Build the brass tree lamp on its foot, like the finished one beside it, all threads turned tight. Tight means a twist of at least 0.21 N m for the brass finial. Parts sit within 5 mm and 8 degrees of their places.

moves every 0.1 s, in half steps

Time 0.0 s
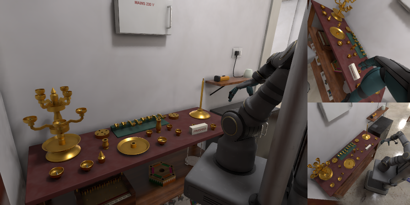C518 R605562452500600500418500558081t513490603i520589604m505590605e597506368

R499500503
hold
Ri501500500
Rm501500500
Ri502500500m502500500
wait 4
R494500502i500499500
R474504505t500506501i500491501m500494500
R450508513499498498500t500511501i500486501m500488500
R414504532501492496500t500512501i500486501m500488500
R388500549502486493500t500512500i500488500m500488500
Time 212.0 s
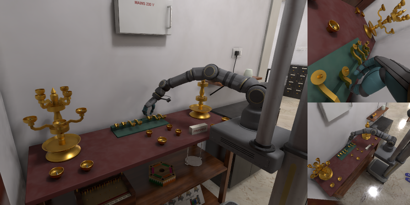C518 R494611528488597521416501446022t512522604i520557605m505556605e582537496

R503512501
R503526503498502501500
R503534503t501504499i500497499m500498499
R501530502t500501500i500498500m500499500
R501518502t501503500m500498500
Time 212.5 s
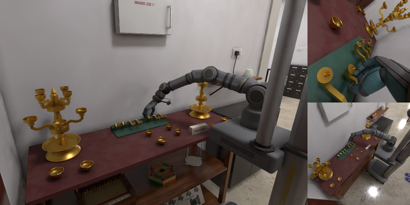C518 R494616529488597520415500447019t513524604i520555605m505555605e582540497

R500508500t501506499i499497499m500497499
Rt501507499
R502500499t500500501i500498500m500498500
Rt499500501i501498501m500497501
Rt499501501
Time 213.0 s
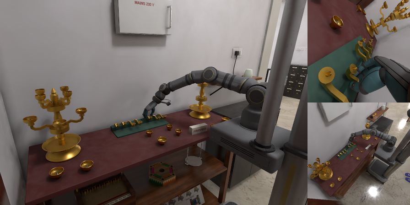C518 R494617529487597520415500447012t513527604i520552605m505552605e582541497

Rt500503500i500496500m500496500
Rt500504500i500495500m500495500
Rt500504500i500495500
Rt500502500i500495500m500501500
Ri500499499m500499499
Rt500506498i499498499m500497499
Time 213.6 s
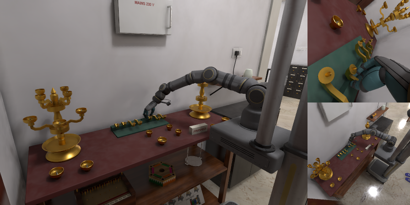C518 R494617529487597520415500447006t513530605i521548606m505549605e582541497

Rt501509497i499497498m500495498
R503496501t501508497
R503484501t501508497i499495498
R501470502
R501460502
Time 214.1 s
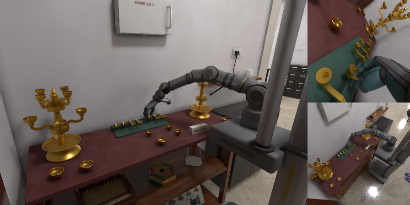C518 R494614529487597520415500447004t513531604i520548605m506548605e582539497

R502460499i499496499
R502472499
hold
hold
hold
hold
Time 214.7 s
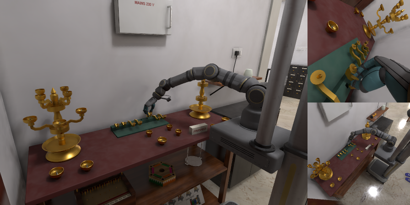C518 R494610529488597520415500447004t513531604i520548605m506548605e583536496

R504476505498510501500
R510452511497522499500
R526420527497542499500
R545402544497558499500
R562396557496570501500
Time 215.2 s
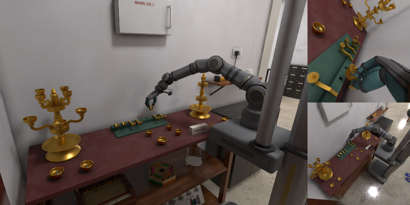C518 R498597534493597521405500470004t513531604i520548605m506548605e586526494

R577402562496576501500
R586410563496578501500
R591418561496580501500
R594426556496580501500
R597432553496580501500
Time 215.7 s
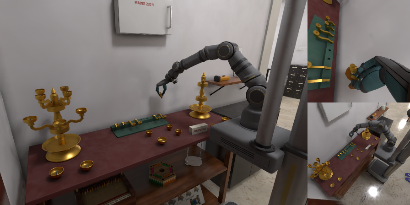C518 R517579546504598519404499527004t513531604i520548605m506548605e594507484

R596436549496580501500
R595440547497580503500
R594444544497580503500
R594446544499580503500
R595450541498580501500e484490453
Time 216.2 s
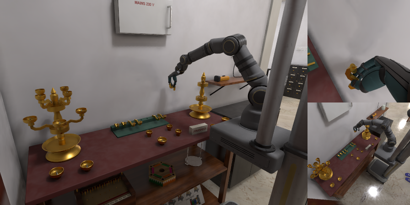C518 R537567555511599512434498575004t513531604i520548605m506548605e596499472

R597452541498582501500
R600452539501582502500
R605454540501580502500
R613454539501580502500
R618458540500578500500
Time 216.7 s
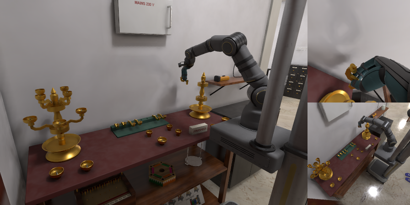C518 R560558563512599504488498599004t513531604i520548605m506548605e593498466

R619462539500574500500
R614470535502564499500
R591484525502544499500
R563496518502524499500
R535502509500510500500
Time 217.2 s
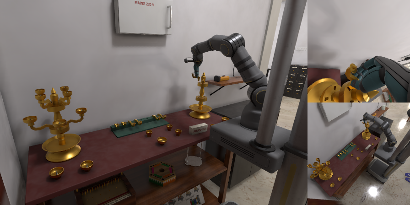C518 R579553569513599500524497597004t513531604i520548605m506548605e592500468

hold
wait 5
R501500502
Rt500507498
hold
R500500500
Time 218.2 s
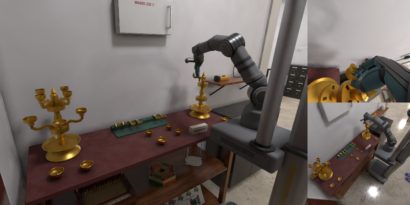C518 R580554569513599500525497597004t513531604i520548605m506548605e592500468

hold
hold
R500502500500502500500
R502504499502504499500
R502508499
R502508499
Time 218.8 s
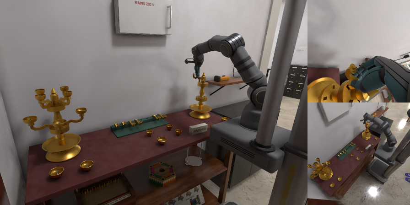C518 R580555569513599500526497596004t513531604i520548605m506548605e591500468

R502510499
R502512499
R500512500
R501510502
R501506502
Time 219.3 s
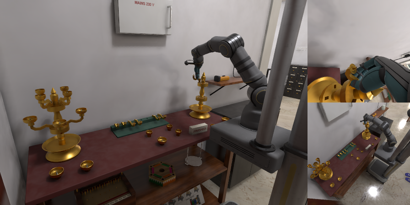C518 R580557569513599500526496596004t513531604i520548605m506548605e591500468

hold
hold
hold
R500506500
R500512500499500498500
R500516500499500496500
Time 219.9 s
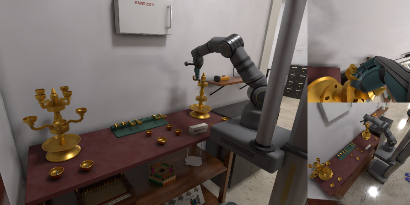C518 R580558569513599500526496596004t513531604i520548605m506548605e590501468

R501516502
R501512502
R501506502499500498500
hold
hold
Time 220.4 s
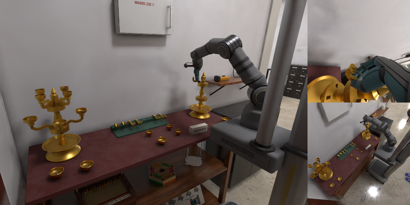C518 R580561569515599500526496596004t513531604i520548605m506548605e589502469

hold
R501500496500486500500t501513496i499494498m499493498
R499500492500476500500t502519493i498491497m499490496
R499500492500476500500t502519492i498490496
Ri498489496m499489495
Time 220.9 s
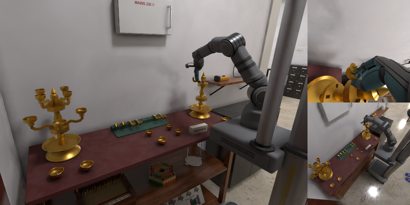C518 R580561568515599501516496599002t513533604i520549606m506548606e592499467

Rm499489494
Rt501517493i498488495
hold
hold
R500500494500492500500
R499500492500486500500
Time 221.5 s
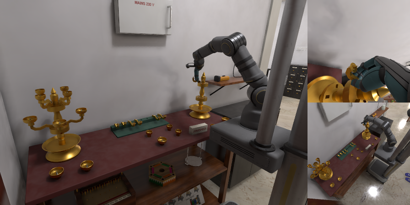C518 R580561568516599502512496599002t513533604i521549606m505548605e593499467

R499500492500486500500
R499500492
hold
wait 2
R498500494498498501500t500515493
R497500492498496501500
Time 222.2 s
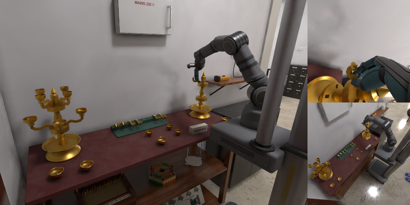C518 R580561568516599503507496600002t514534604i521550606m505548605e595497466

hold
hold
hold
Rt500507497i498493497m500494497
Rt500499500i500499500m500499500
Ri500501500m500501500
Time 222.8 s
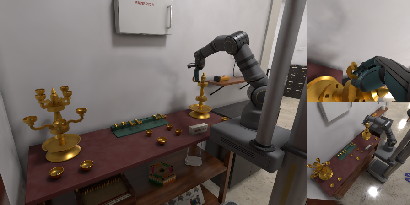C518 R580561568515599503506496600005t514534603i521552606m506550606e595497466

R498500494t500498500i500501500m500501500
R499502496t500497500i500501499m500501499
Rt500496500i500500499m500501499
Rt500496500i500502499m499502499
hold
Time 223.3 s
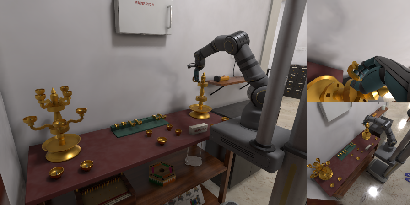C518 R580561567515599503506496600013t514529603i522556606m505554606e595497466

hold
Rm500500499
R503492503t500495501i499501499m500503499
R507478508t499494501i498501499
R511468509i498500499
R511466509502502499500i499499500m500500501
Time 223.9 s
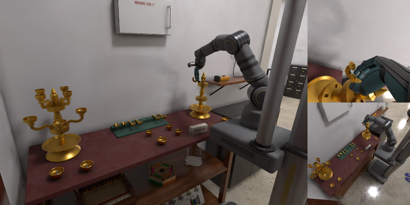C518 R581558568515599503506496600021t513524604i520558605m505557605e596496466

R510472505
hold
R503492501500500500500t500499500
hold
hold
